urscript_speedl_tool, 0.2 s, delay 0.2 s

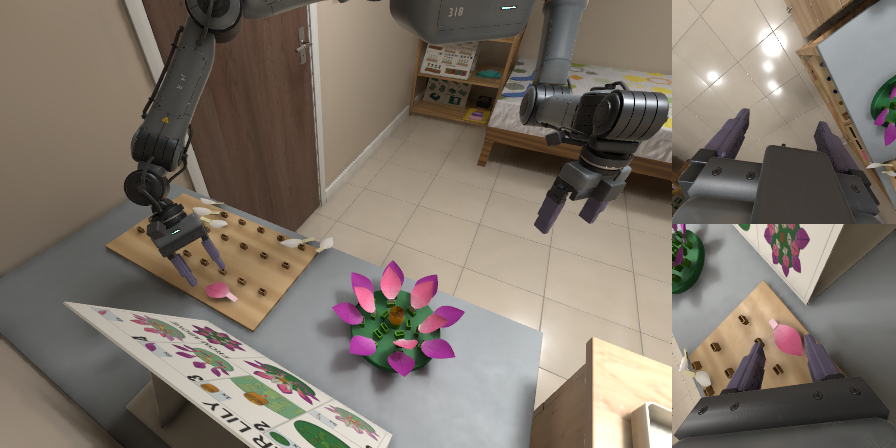R -291 553 461, 43 83 -36, -84 21 -51, 56. L 436 430 477, 0 100 0, -97 0 -26, 94. Base. Camera 1421, -1 67 74, 100 2 0

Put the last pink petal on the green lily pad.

speedl(in_tool([-0.010, 0.005, 0.015, 0.02, 0.10, -0.58]), a=5) # right
rq_move(104) # right
speedl(in_tool([0.000, 0.000, 0.000, 0.00, 0.00, 0.00]), a=5) # left
rq_move(0) # left
set_base([0.000, 0.000, 0.00])
